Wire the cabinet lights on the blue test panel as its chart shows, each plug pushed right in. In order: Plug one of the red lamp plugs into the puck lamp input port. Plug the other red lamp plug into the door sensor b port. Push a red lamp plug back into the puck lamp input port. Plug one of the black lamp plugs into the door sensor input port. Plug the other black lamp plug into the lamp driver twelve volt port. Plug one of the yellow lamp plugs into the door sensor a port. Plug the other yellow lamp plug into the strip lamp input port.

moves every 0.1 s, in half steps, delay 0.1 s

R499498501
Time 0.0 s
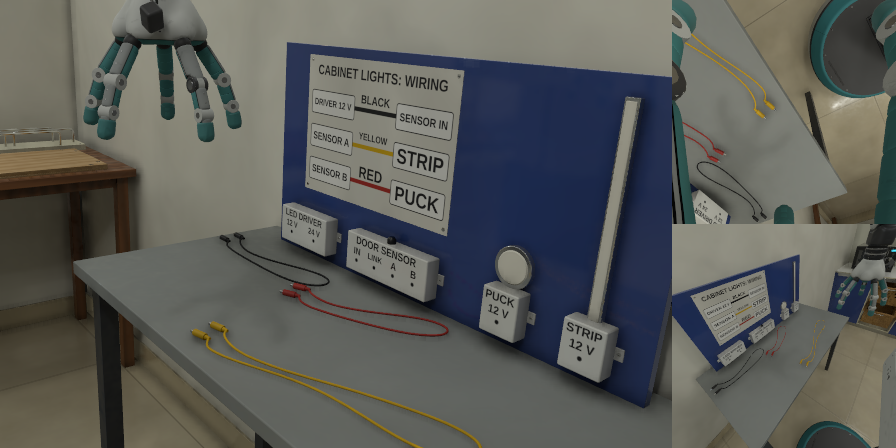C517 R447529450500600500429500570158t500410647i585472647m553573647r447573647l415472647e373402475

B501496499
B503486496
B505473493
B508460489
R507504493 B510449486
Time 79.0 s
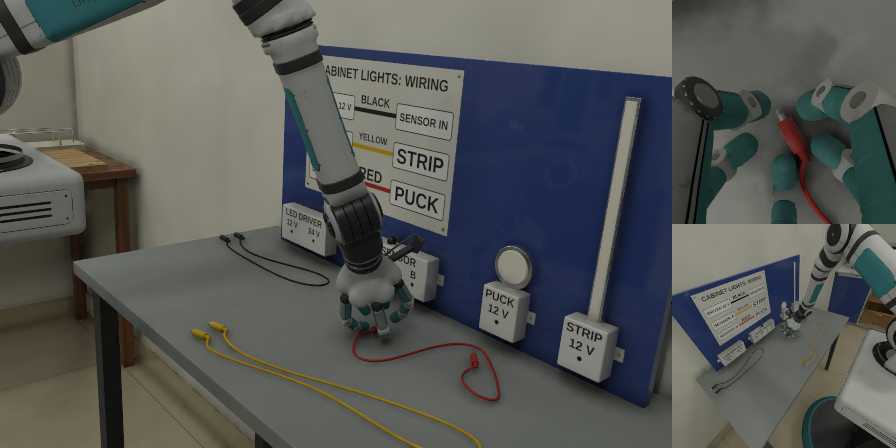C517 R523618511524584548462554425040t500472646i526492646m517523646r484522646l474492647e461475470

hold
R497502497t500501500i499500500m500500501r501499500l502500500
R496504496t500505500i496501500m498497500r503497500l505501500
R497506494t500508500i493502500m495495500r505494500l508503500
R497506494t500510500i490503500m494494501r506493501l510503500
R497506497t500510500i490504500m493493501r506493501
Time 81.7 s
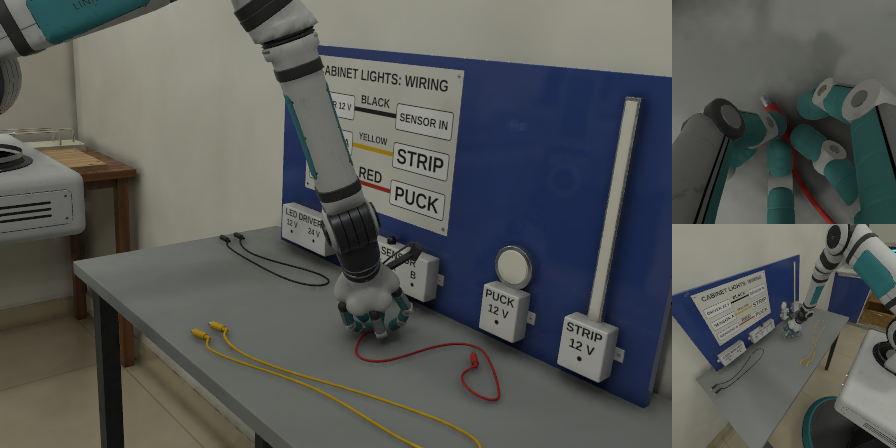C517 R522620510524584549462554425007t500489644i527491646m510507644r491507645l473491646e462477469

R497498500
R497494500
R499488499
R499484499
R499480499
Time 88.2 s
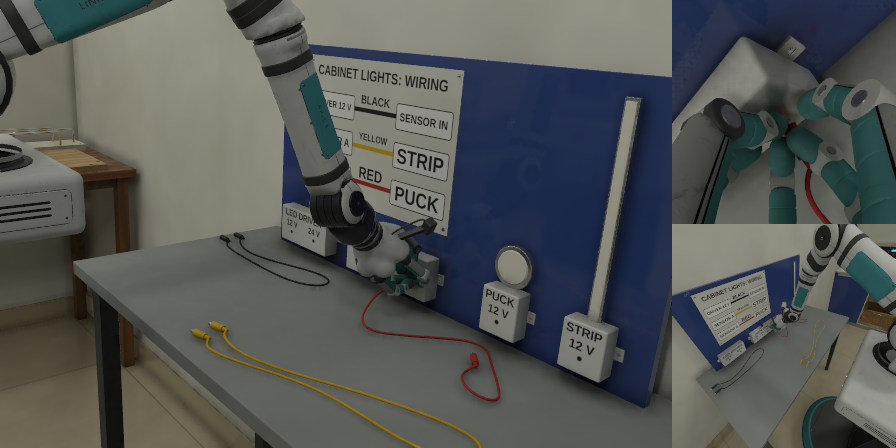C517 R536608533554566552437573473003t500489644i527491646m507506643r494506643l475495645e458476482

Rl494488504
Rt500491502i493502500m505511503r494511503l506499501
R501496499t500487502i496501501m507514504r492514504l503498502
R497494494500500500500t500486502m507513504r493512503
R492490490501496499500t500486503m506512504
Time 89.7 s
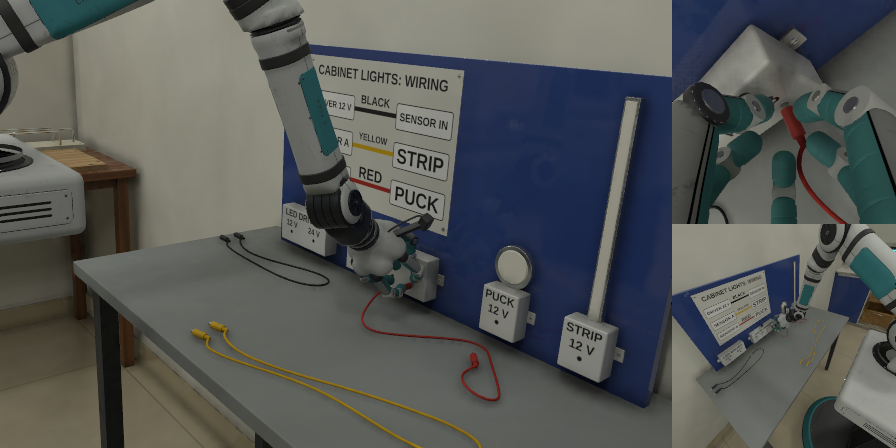C517 R533605529551564557442575469033t500475647i523492647m514520647r486519647l477492646e457473477

R502522507
R499516504
R499508501
R499504499
R499502499r500501500
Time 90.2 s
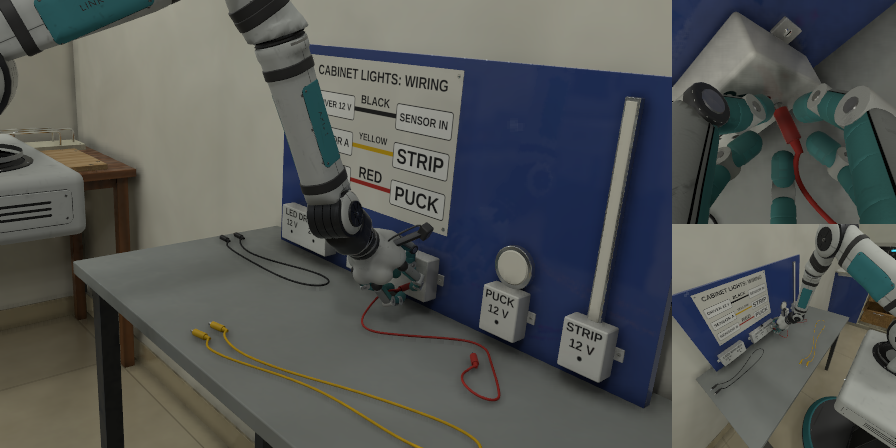C517 R534609530551564557441575469032t500476647i523492647m514520647r486519646l477492646e459477479

hold
Rr500502500
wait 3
Rt500501499i498501499m499499499l500501500
Rt500505499i495502499m497496499r502497500l503502500
Rt500508500i492503500m495493500r504494500l507503500
Rt500510500i495502500m494492500r506492500l509503500
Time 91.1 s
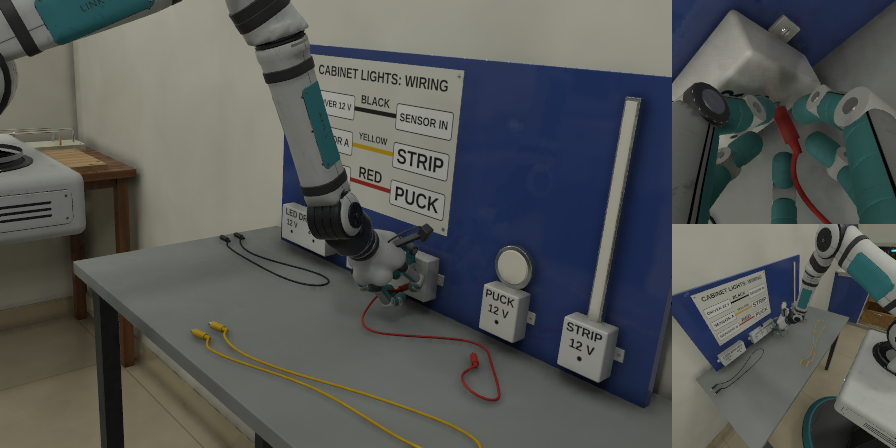C517 R534609530551564557441575469031t500477646i521493647m514519646r486520646l478493646e459478479

Rt500504500i495502500m497496500r503496500l505501500
Rt500504500i495501500m500501500r504495500l505501500
Rt500502499i495501498m496495497r503496497l504501498
Rt500509495i488504492m490487492r509489492l512504493
Rt500514492i481506487m485480486r513483487l519506487
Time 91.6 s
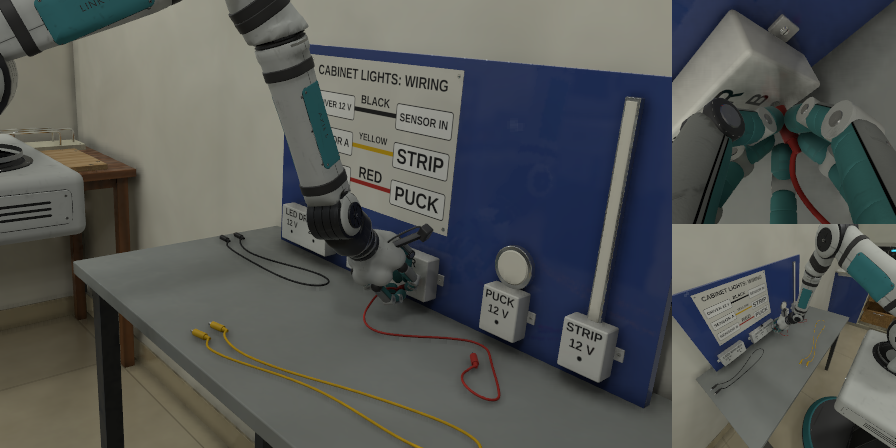C517 R533609530551564557441575469016t500487646i513496647m511514647r490513647l487495646e459478479

Rt500513492m485482486r513485488l518506488
Ri483505489r513486489
Rt500510494i484505490l515505490
R499498501i485504490m487485488r512488490
R499500501t500509495i486504491m487486489r511488490l514504491
Ri487504492m488487490r511489491l513504492
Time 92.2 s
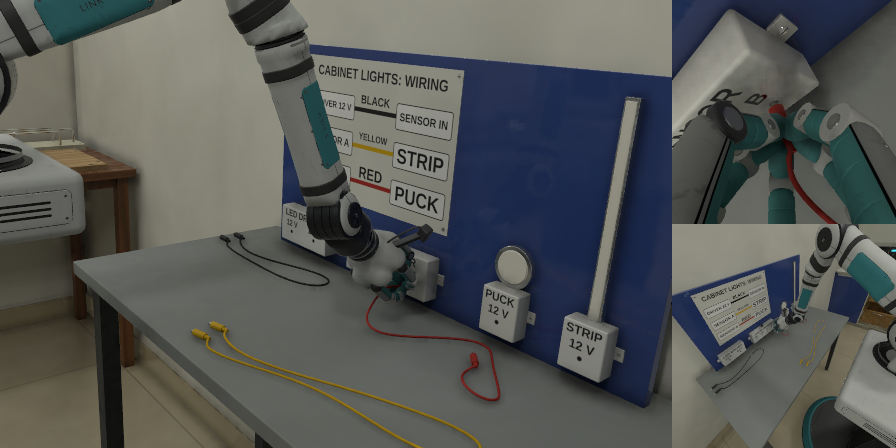C517 R533610530551564557441575469007t500491644i509497644m509509645r491508645l491497644e459478479

Rt500508495i488503492m489488490r510490491l512504492
Rt500507496i489503493m489489491r509491493l511504493
hold
Rt500506496i490503494m490490492r509492493l510503494
Rt500506497i491503495r508492494l509503495
Ri491502495m491491493r508493494l509502495
Rt500500499i498500497m497497498r501499499l500500501
Rt500500499i508498500m500499500r500499500l492497500
Rm500499499r501499499l492497500
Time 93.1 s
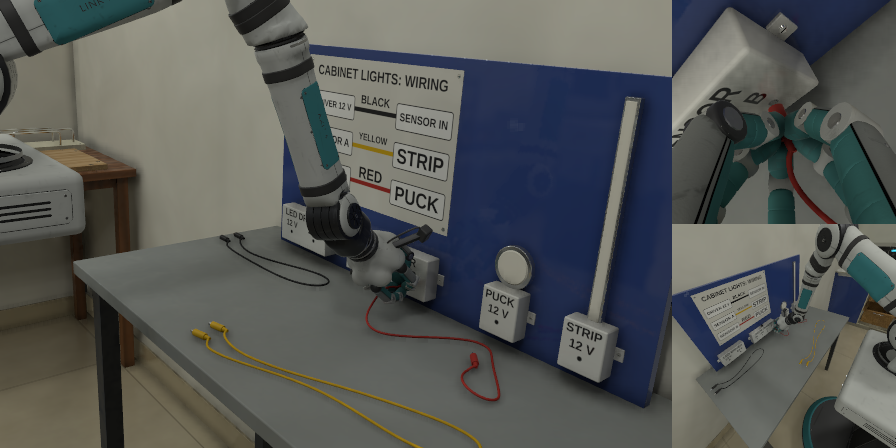C517 R533610530551564557441575469009t500489645i510497644m509510646r490509645l490497645e459478479

Rt500502500i508497500m499499500l492497501
R500498500t500501500i508497499r501499499l489497502
Ri508497499
Ri508497500m499498499
hold
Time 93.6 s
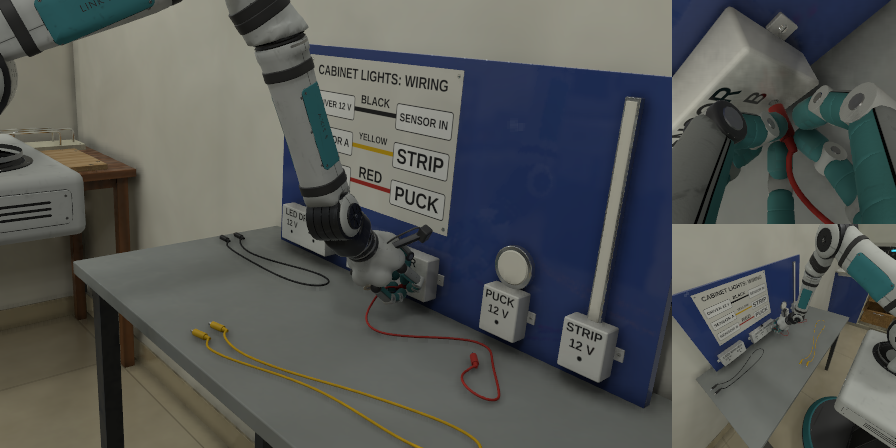C517 R533610530551564557441575469009t500490644i522493643m510510647r490509645l476492646e460478479

hold
hold
R501498501m498498499
R504496504
R506496505
R506496505
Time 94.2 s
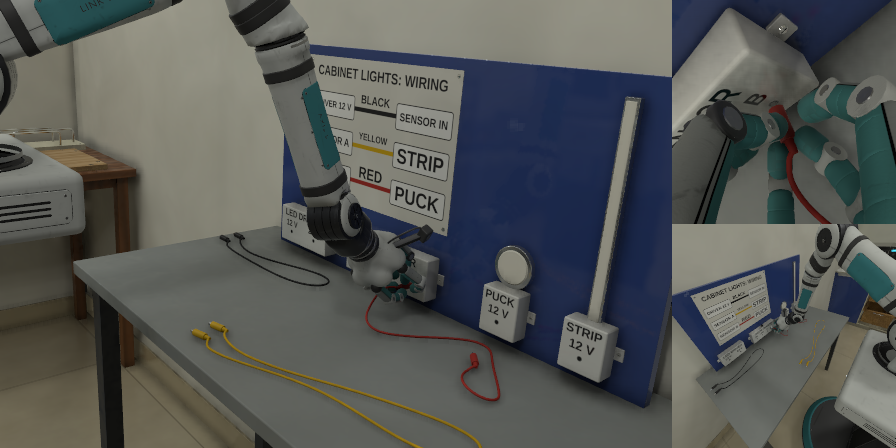C517 R533610530551564557441575469010t500490644i527492643m510511647r490509645l475492646e460478479

R506496505
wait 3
Rm498498499r502499499
Rm499499500r501500500
Rm500501500r500501500
Rt500499500i501500500l499500500
R499498499t500498500i502499500m500501499r499501500l498499500
Rt500498500m501501500
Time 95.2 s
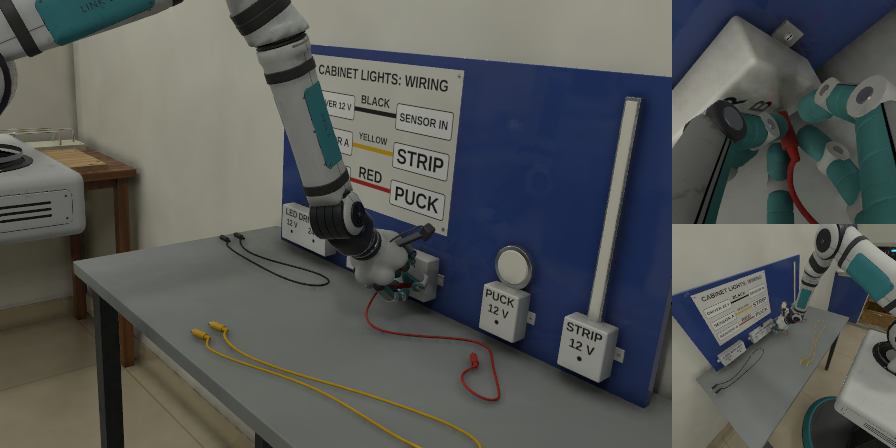C517 R534609531551564557441575469013t500490644i527492643m512512648r488511646l474492646e460478479

Rt500498500i502499500m501501500r499501500l498499500
Ri501500500l499500500
Ri499500500l501500500
Rt500494501i501500501m501503499r499504500l502501500
Rt500492502i502499502m501504499r500505501
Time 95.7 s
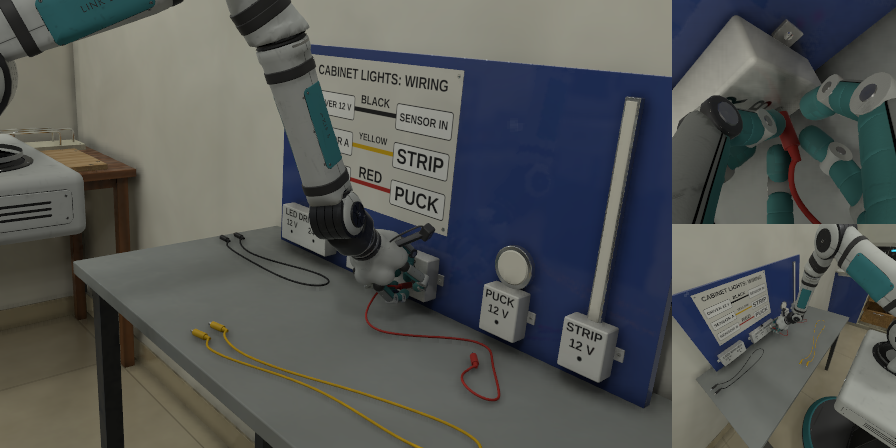C517 R534609531551564557441575469016t500487644i528491643m513513648r487512646l473491646e460478479

R497498497t500493502i502499502r500505501l502501500
R496498496t500496501i500500502m500503500l503501500
R494498495
R494500495i498501501l503501500
R494500495i498501500l503501500
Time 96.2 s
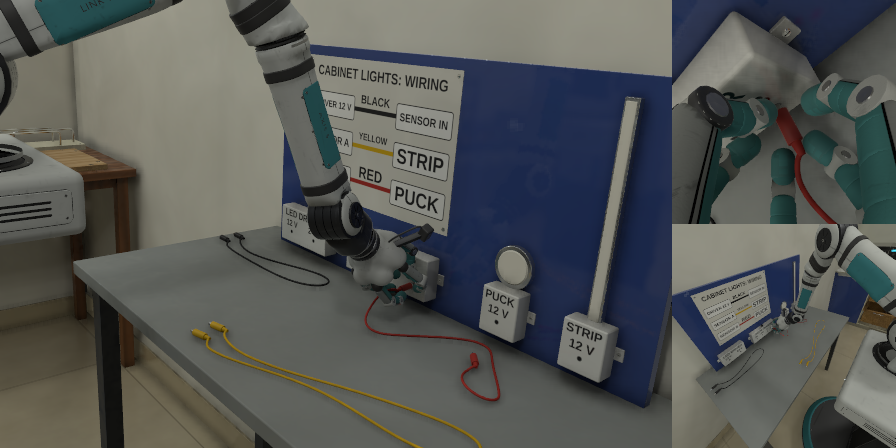C517 R534609531551564557442575469027t500479646i530490646m513518647r487517647l476493646e459478479

R496500496t500499500i497501500
hold
Ri497501500
Ri497501500
Ri497501500
R497498497i497501500
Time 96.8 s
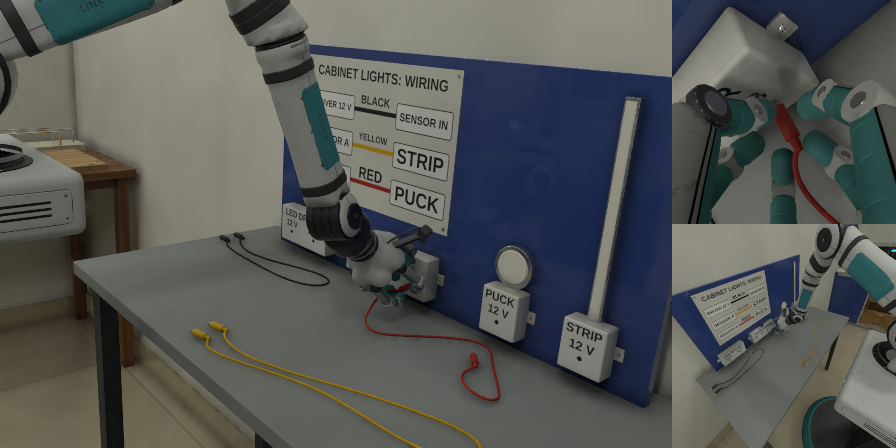C517 R533610530551564557441575469028t500478646i526492646m513518647r487517647l479493646e460478479

R496500496i497501500
Ri497501500
R497500497
hold
Ri499500500
hold
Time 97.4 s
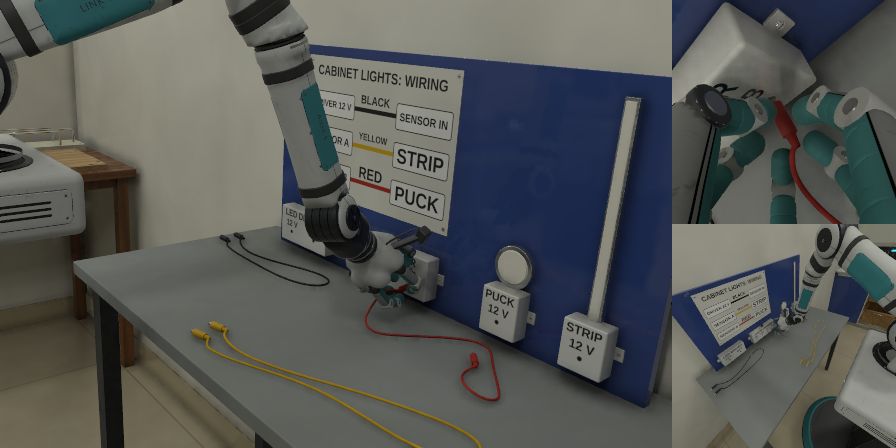C517 R533610530551564557441575469028t500478646i521493646m513518647r487517647l479493646e460478479

Rt500504500i504498500m495494500r505494500l496498500
hold
Rm495494500r505494500
Rm495493499r505494499
Rm495493499r505494499
Rm495493499
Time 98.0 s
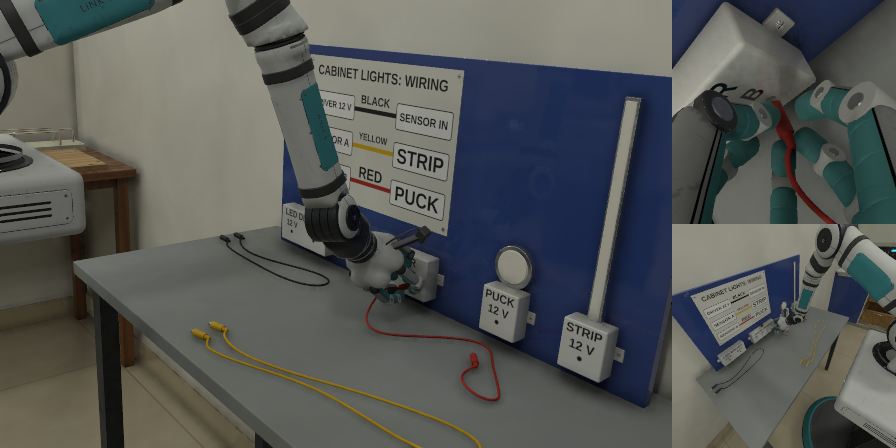C517 R533610530551564557441575469013t500482646i525492646m508511648r493510647l475492646e460478479

Rm495494498r503497499
Rm494493498r504496499
Rm492492496r505495498
Rm492492494r506495497
Rm493495494r507495496
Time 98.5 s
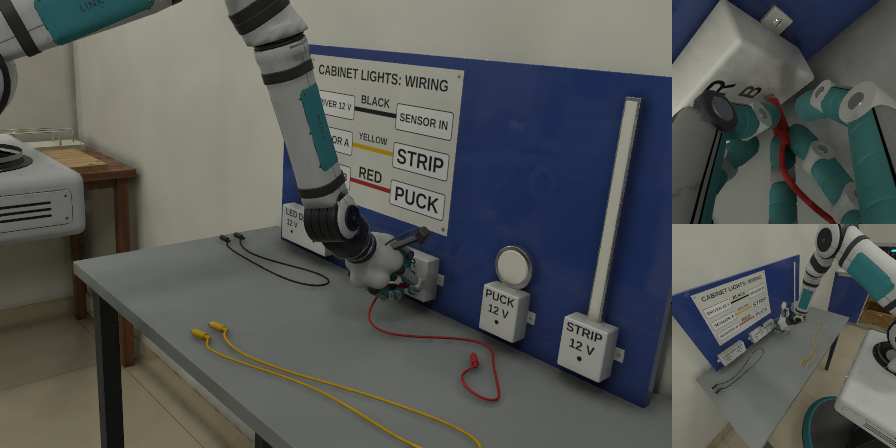C517 R532610529551564557441575469007t500482646i525492646m505506648r494506647l475492646e460478479

Rt500501500m496500497r505498497
hold
Rm499501499r501502499
R503498503m499499499r501502499
R504498504
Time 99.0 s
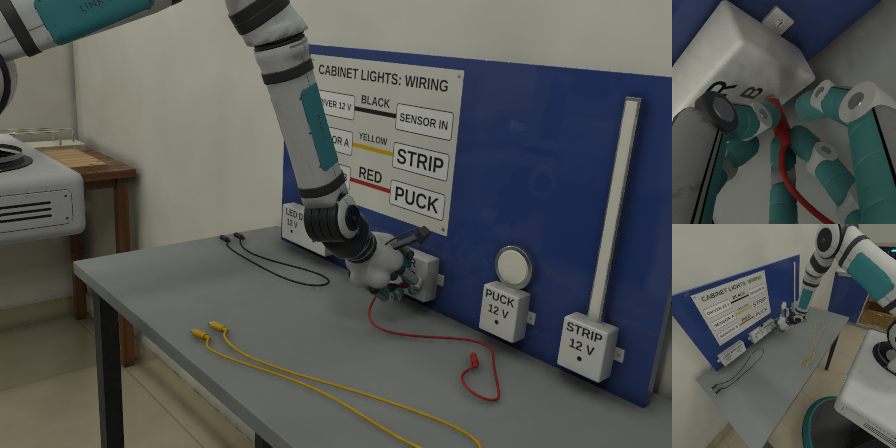C517 R533610529551564557441575469008t500482647i525492646m506508647r495507647l475492646e460478479

R506498505m498497498r502499499
R506498505m496495497r504497499
Rt500499500m494493495r505496498
R501498501t500499501m494493496r503497499
Rm497497498r502499499
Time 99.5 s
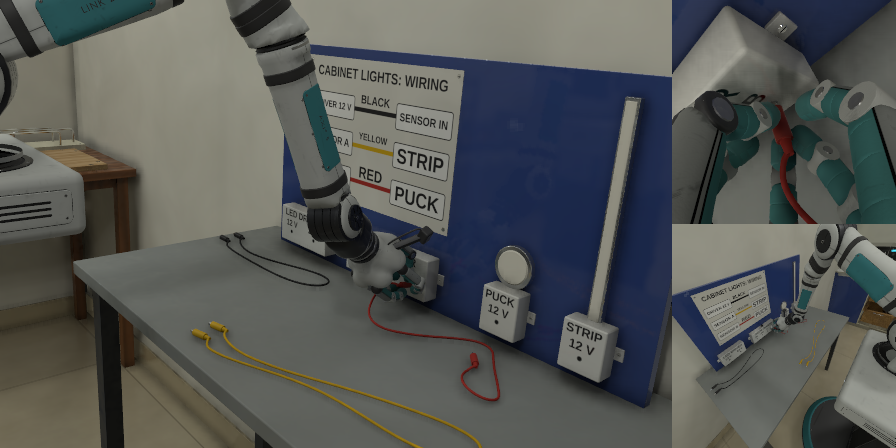C517 R534610531551564557441575469009t500481647i525492646m507508648r494507647l475492646e460478479

Rm498498499r502499499
Rt500501499m498499499
Rt500502498r502500499
R499498499t500503498
Rt500504498
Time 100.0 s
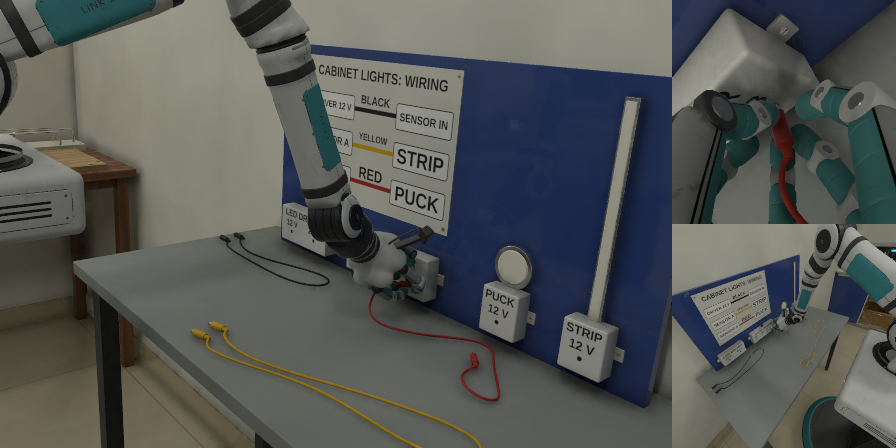C517 R534610531551564557441575469010t500481646i525492646m507507648r494507647l475492646e460479479

hold
R499500499
R499502499t500502500
R500502500t500500501
R499502501t500499501
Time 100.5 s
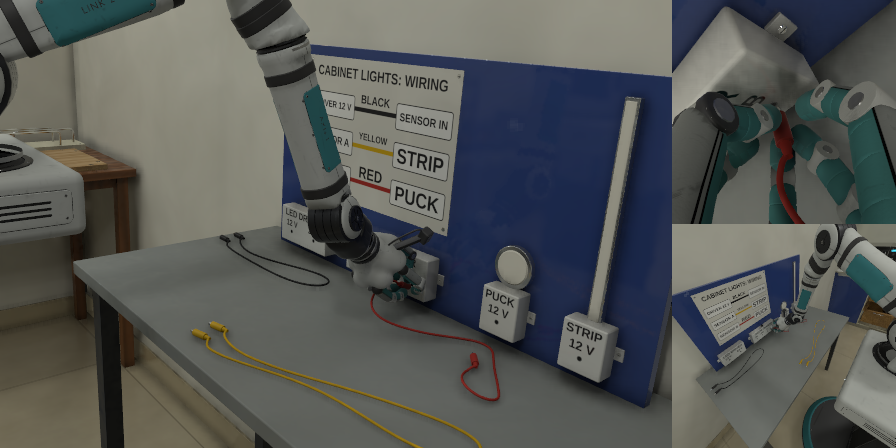C517 R534611531551564557441575469009t500483646i525492646m507508648r494507647l475492646e460479479

R500502503t500498501
R501502501t500497501
hold
R499498499t500500499
Rt500501499
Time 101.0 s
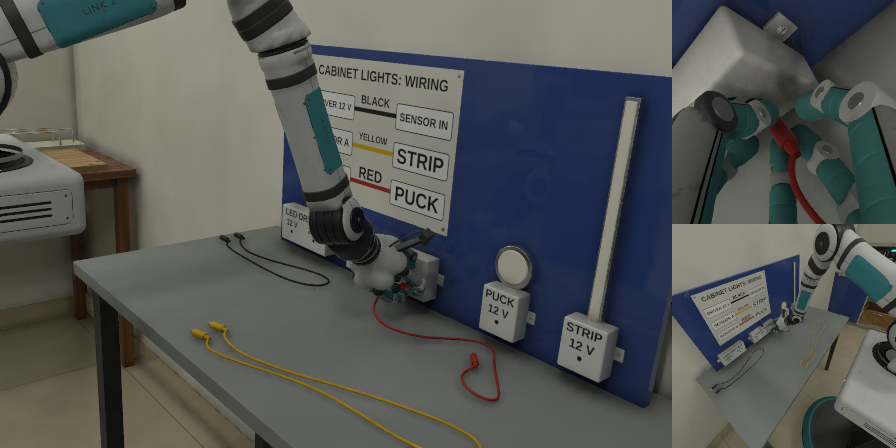C517 R534612531551564557441575469010t500480647i525492646m507508648r494507647l475492646e460480480

hold
Rt500502500
hold
Rt500503499
Rt500503499
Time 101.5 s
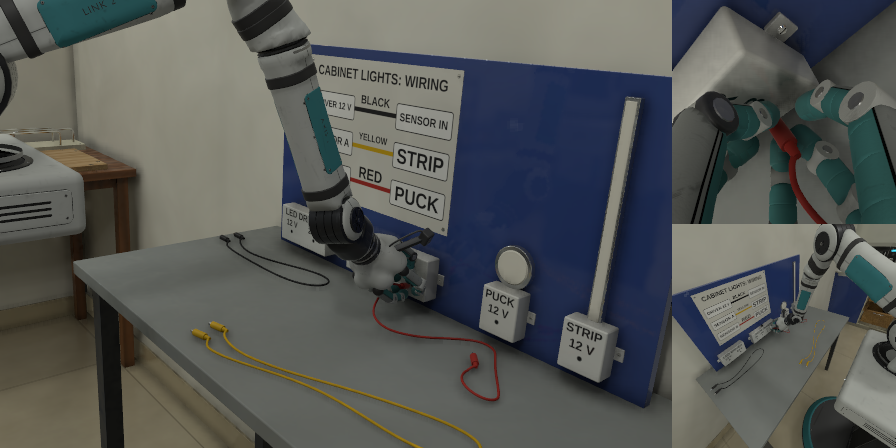C517 R534612531551564557441575469010t500482647i525491646m507508648r494507647l475492646e460480480

Rt500505498i494502500l506502500
Rt500506499i492503501l508503501
Rt500507498i492503500l508503500
Ri492503499l508503499
Rr502498498l505502499
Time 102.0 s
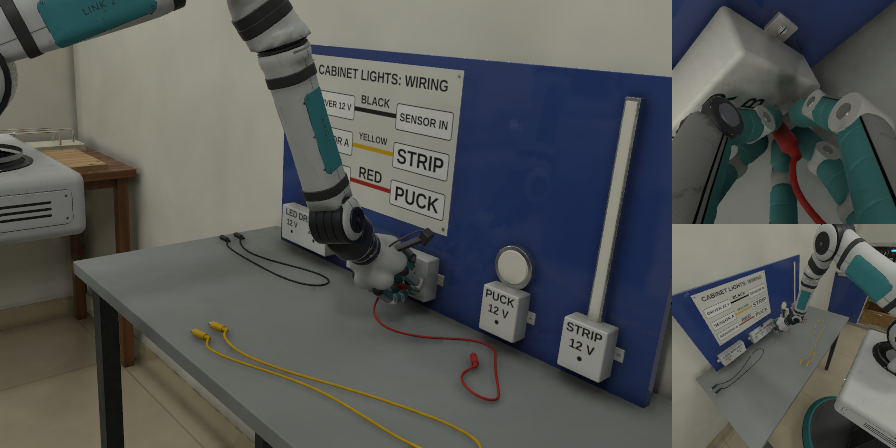C517 R534612531551564557441575469008t500485647i518494647m507509648r494508648l482494647e460480480

Rt500504498i497501500m495495497r504496498
Rt500503497m493493494r506493496
Rt500501497m491491493r507492495
Rt500501497m493494495r508491494
Rm497498498r504496497
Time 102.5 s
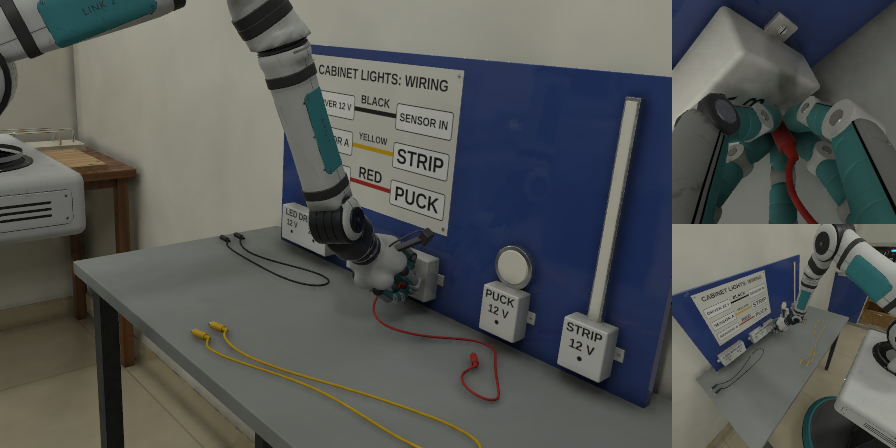C517 R534612531551564557441575469007t500483646i514495647m506507647r494506647l486495647e460480480

Rt500504498m498499499r502499499
Rt500505499m498500499r501500499
Rt500506500r501500499
Rt500506501
Rr503498499
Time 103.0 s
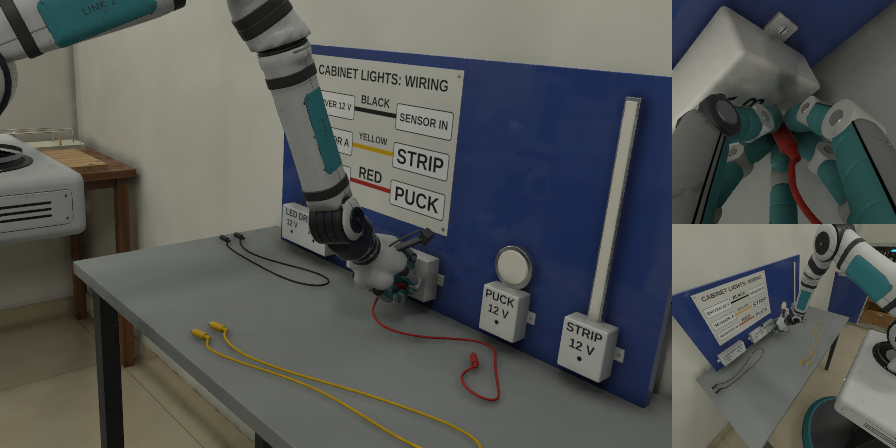C517 R534612531551564557441575469009t500485647i514495647m507509648r493508647l486495647e460480480

Rr504496498
Rt500502498r506493497
Rt500501496r507491495
R494498495t500498496r508490493
R482498484t500498495i499501499m497498499r507491493
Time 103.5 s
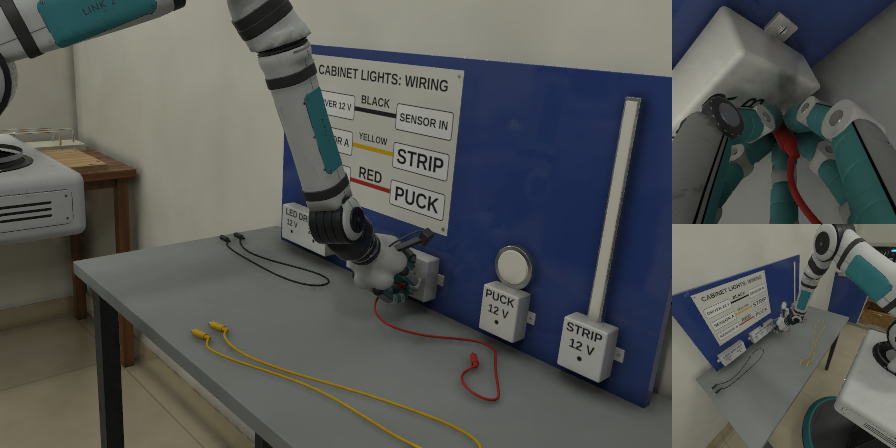C517 R534612531551564557441575469008t500484647i514495647m508508648r495507648l486495647e460480480

R469500472496500496500
R463502464490500491500t500504502r499501500
R460504461487500488500t500510502
R461510459487500488500r499502501
R466516461488500489500t500511500
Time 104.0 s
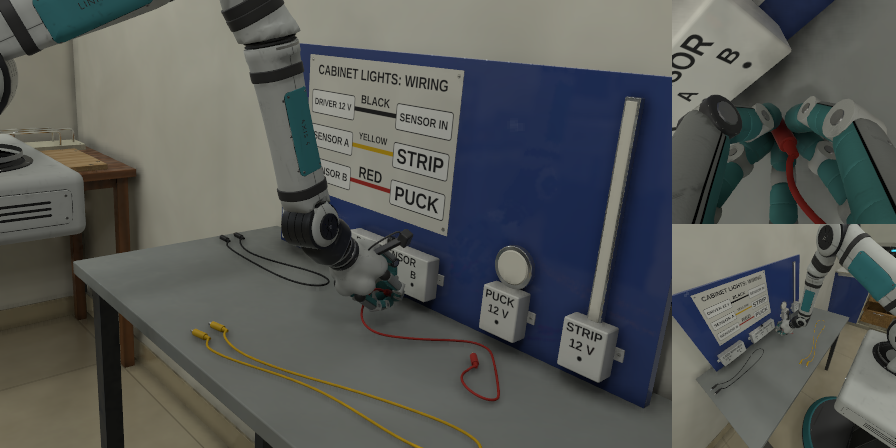C517 R526613523556564553446576463008t500485648i514496647m507509648r494508648l486495647e459476478

R477516471t500507498i499500500r503497498
R489510485t500504497m496495497r505494496
Rt500495498m493492494r506491494
Rt500489499m491489492r507489492
Rt500489498m495494496r508489491
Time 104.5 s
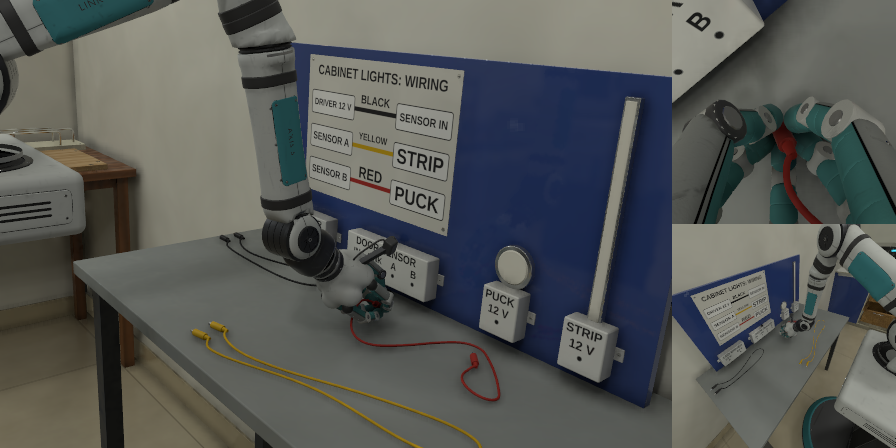C517 R522616518558564550449576460008t500483648i514495647m506507647r494507647l486495647e460477478

Rt500492497m497499499r504497498
Rt500501498m498501500r502501500
Rt500507500m498501500r501502501
Rt500508502m498501500r501502501
Rt500506501
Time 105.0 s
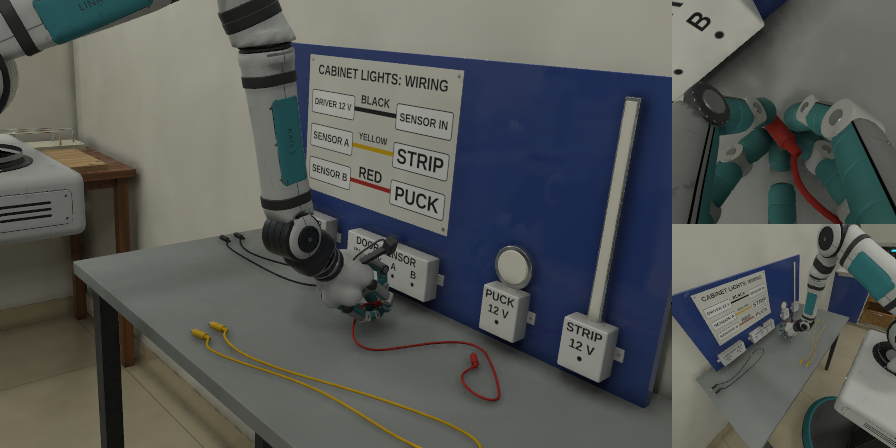C517 R522616518558564550449576460010t500479646i514494647m507507647r494506646l485495647e460477478

Rt500507500
Rt500509499
Rt500509498
Rt500507496r503498498
Rt500504495m497497498r504496497
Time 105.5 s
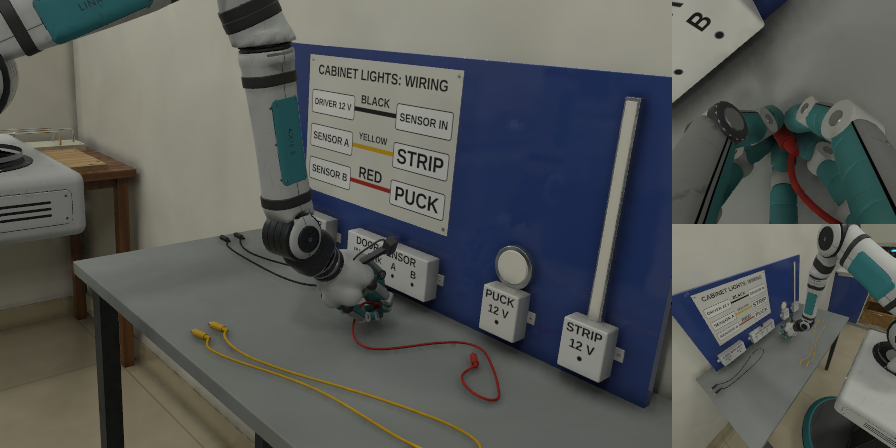C517 R522616518558564550449576460008t500486648i514495647m507509649r493509648l486495647e460477478

Rt500500495m495494496r506493495
Rt500498495m493491493r507491493
Rt500497497m495494496r508490492
Rt500498500m497498498r506494495
Rt500501503m498500499r503499499
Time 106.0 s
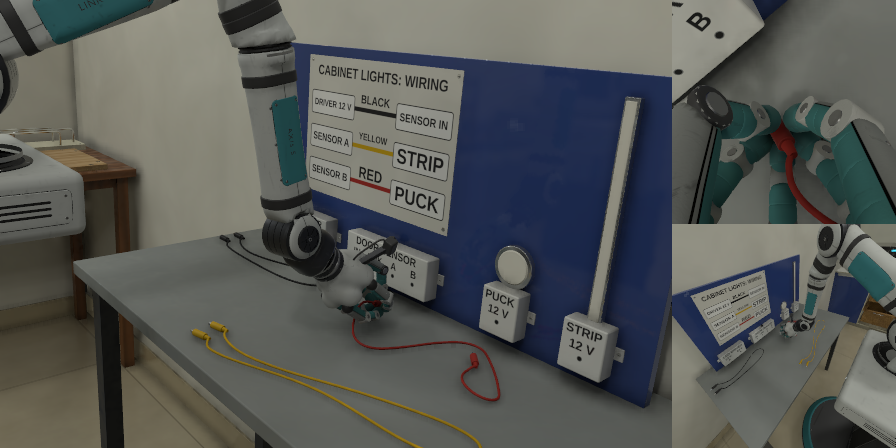C517 R522616518558564550449576460007t500482643i514494647m507506647r495506646l486495647e460477478

Rt500507503m498500500r501500501
Rt500510502
Rt500510500r501499499
Rm497497498r502497498
Rt500504497m495494495r504494495
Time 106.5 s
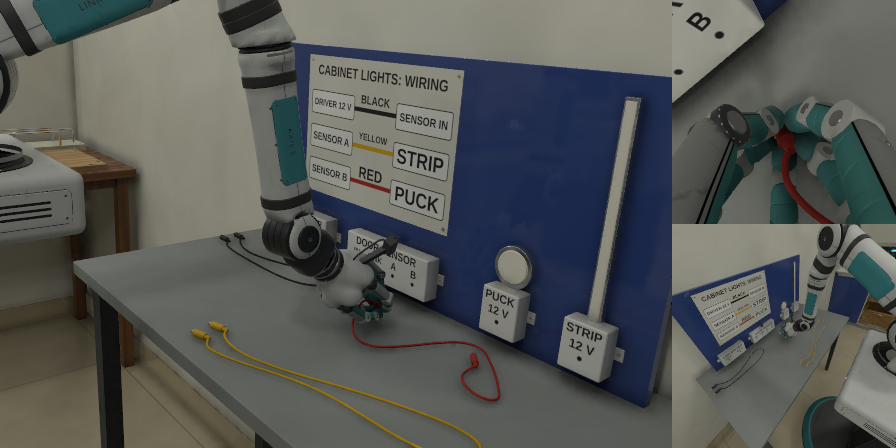C517 R522616518558564550449576460008t500487649i514495647m507510649r493509648l486496647e460477478

Rt500499497m494491494r506491494
Rt500489499m493488492r507489492
Rt500489498m492488491r508489492
Rt500491498m494493495r507493495
Rt500500497m498500500r503500500
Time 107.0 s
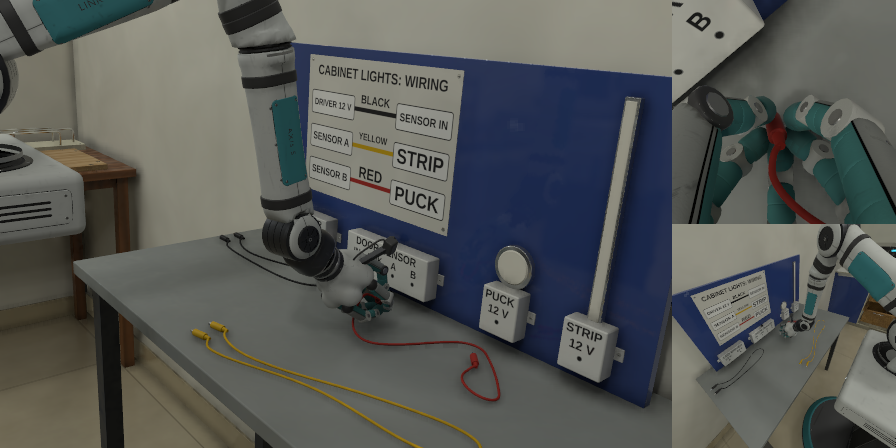C517 R522616518558564550449576460008t500476647i515494647m505502644r495502644l485494647e460477478

Rt500506499m498503501r502503501
Rt500508501m498503501r501503501
Rt500506502r501502501
Rt500509501m498501500r502501500
Rt500510499
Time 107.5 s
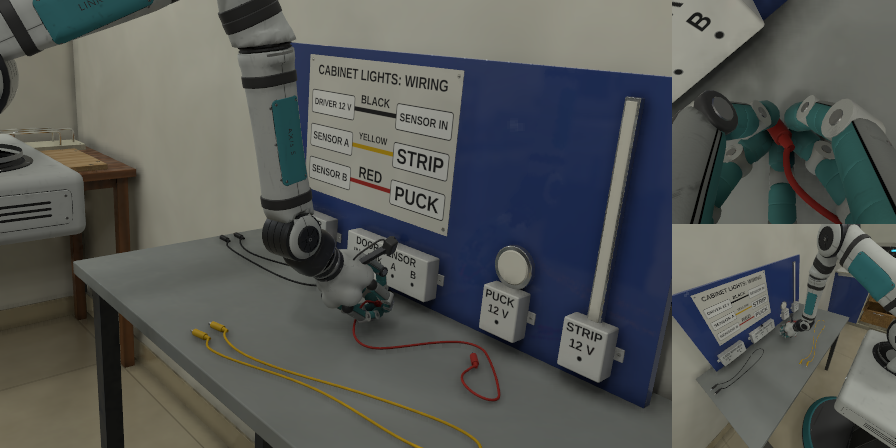C517 R522616518558564550449576460009t500482647i514495647m506507647r493507647l485495647e460477478

Rt500511498
Rt500508497
Rt500504495m497496497r504496497
Rt500497497m495493495r505493495
Rt500491498m493490494r507490494
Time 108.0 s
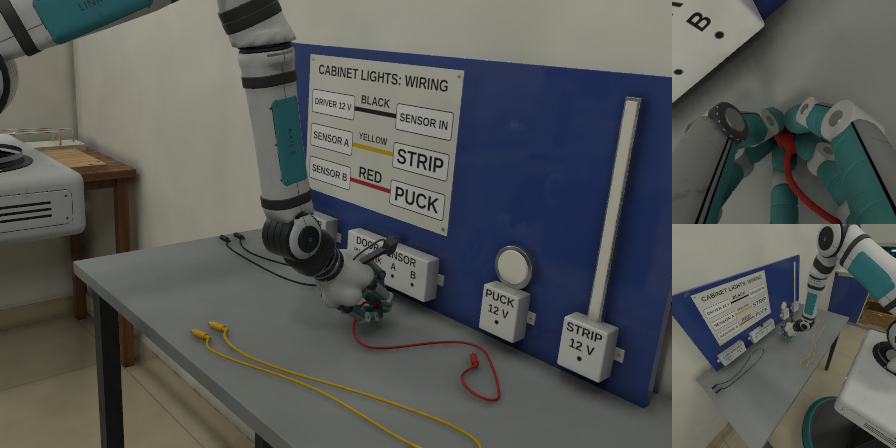C517 R522616518558564550449576460008t500487647i514495647m507509648r494509648l486496647e460477478

Rt500492497m492491493r507490493
Rt500495498m496497498r504497498
Rt500502500m498501500r502501500l501501500
Rt500505502
R499500499500496500500t500505502m498501500r502501500
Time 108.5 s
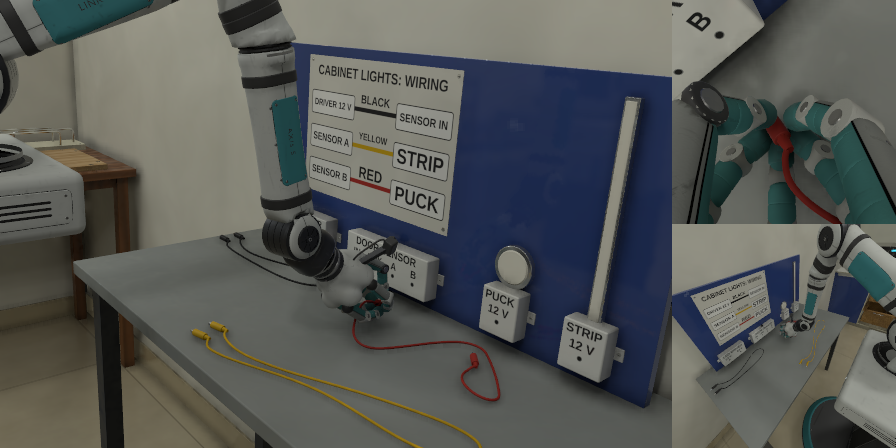C517 R522616518558564550449576460009t500479645i514494647m506506647r494506647l485494647e460477478

R496504496497488500500t500505502
R495506493497484500500t500506501
R497506492497482500500t500508500m498499499
R495508493496482502500t500507498r502499499
R495508493496482502500t500505497
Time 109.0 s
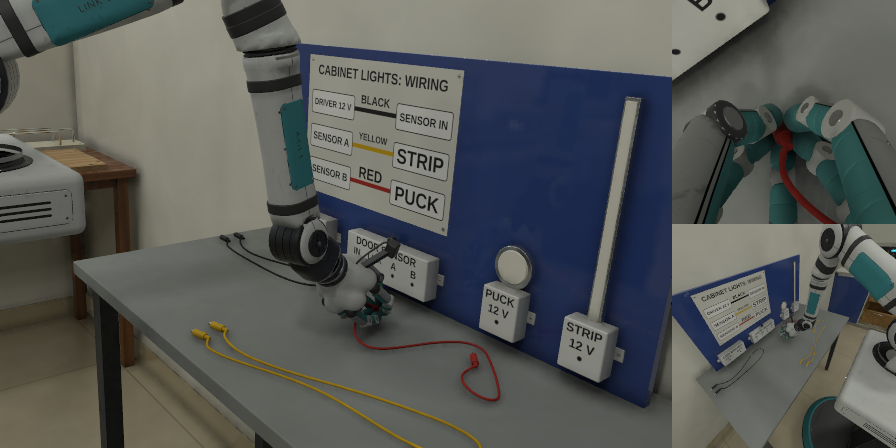C517 R521617517551566555454575452008t500485649i514495647m507508648r493508648l486495647e461478475

R495508493497484500500t500502495m497497498r503497498
R498506496t500496497m495495497r505494496
R499506499t500494497m494493495r505494495
Rt500496497m495494496r505495496l501501499
Rt500500499m497498498r503499499
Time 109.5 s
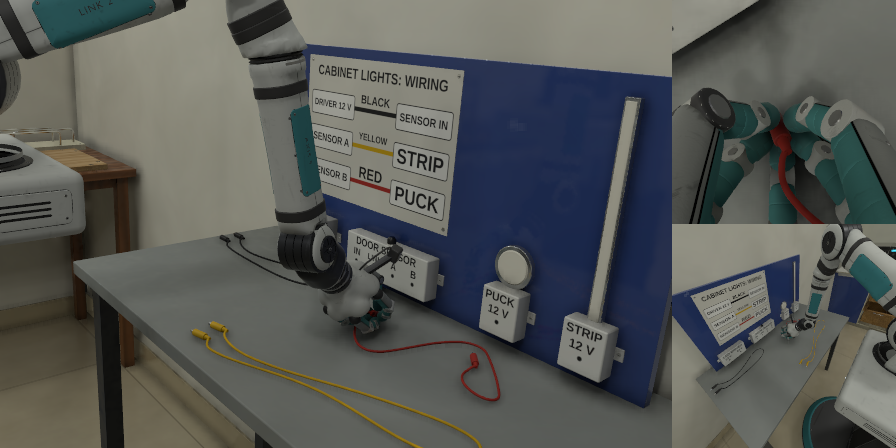C517 R520620516546567558458574447008t500481645i514495647m506506647r494506647l486495647e463480472

Rt500503502m498500500r502500500
Rl501501500
Rt500505503
Rt500506502m498499499r502499499
Rt500501500i502500500m503506499r497506499l498500500
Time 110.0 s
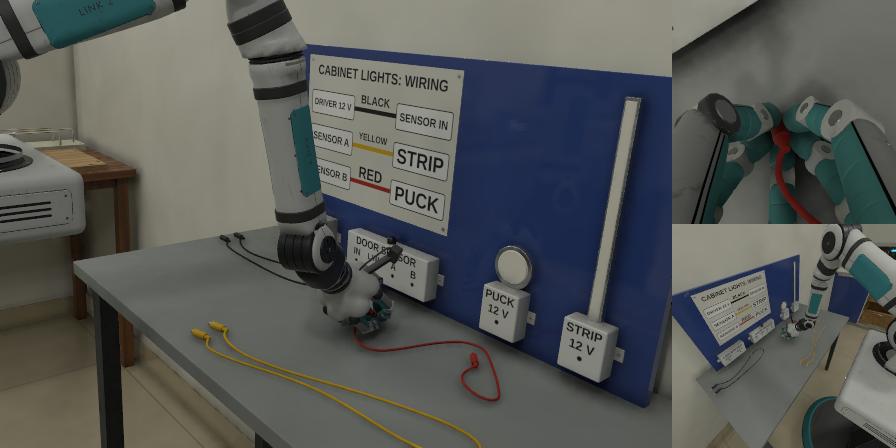C517 R521620516546567558458574447008t500483648i514495647m506507648r493507648l486495647e463480472

Rt500496498i505499500m505509499r495509499l495499500
Rt500491497i508498500m508512499r492512499l492498499
Rt500490499i509497500m510515500r490515500l491497500
Ri507498500m510515500r490516501
Rm509515502r491515502
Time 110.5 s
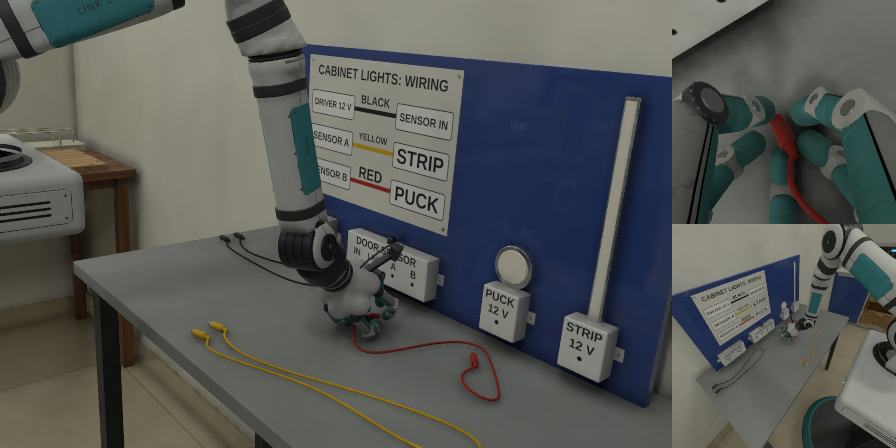C517 R521619516546567558459574447025t500475646i522493647m512514643r488514643l478493647e463480472

Rm508515503r492515504l498499500
R494508497m507514505r493515505
R494506497m507514505r494515505
R494506497t500501500m506514505r494514505
R494506497m505513505r495514505
